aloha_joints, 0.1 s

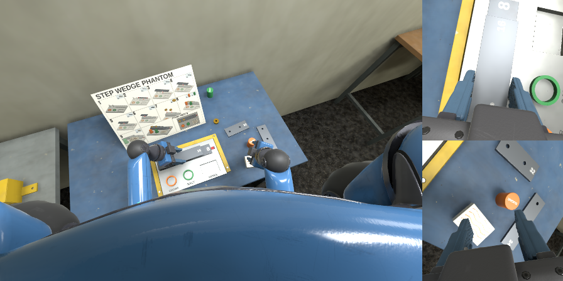R joints 0 -34 141 0 -79 -66, 329 -216 123, 48 0 -88, 80 -40 44, 61. L joints 1 -15 115 33 -92 -75, 369 103 52, 13 -54 -83, -97 -23 0, 50. Torso joints 768. Base. Head -7 66. Camera 90 -7 821, 41 -5 -91, -12 -99 0
[0.025, -0.263, 2.000, 0.570, -1.598, -1.307, 0.53, 0.004, -0.594, 2.466, 0.003, -1.374, -1.158, 0.65, 0.768, 0.000, 0.000, 0.000, -0.119, 1.150]

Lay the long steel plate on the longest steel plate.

[0.030, -0.266, 1.992, 0.571, -1.590, -1.318, 0.42, 0.005, -0.596, 2.466, 0.003, -1.372, -1.159, 0.65, 0.768, 0.000, 0.000, 0.000, -0.121, 1.149]
